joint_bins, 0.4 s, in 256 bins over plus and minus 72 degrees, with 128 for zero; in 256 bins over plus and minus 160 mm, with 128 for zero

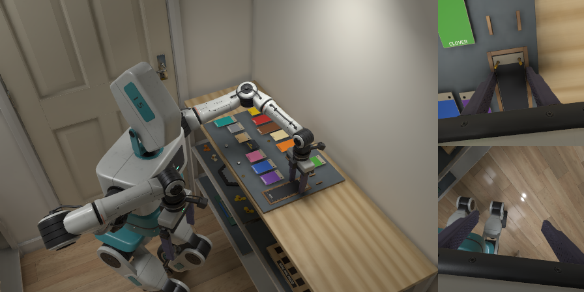R joints -10 134 46 119 -38 91 -128, 297 -224 249, 0 0 -100, 0 -100 0, 128. L joints 110 44 -119 78 107 -80 76, 541 322 28, 0 0 -100, 74 -67 0, 61. Torso joints 243. Base. Camera 726 -838 1308, -31 67 -68, 92 39 -3

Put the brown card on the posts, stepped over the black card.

128 128 128 128 128 128 128 255 138 133 128 129 131 120 124 122 128 128 128 128
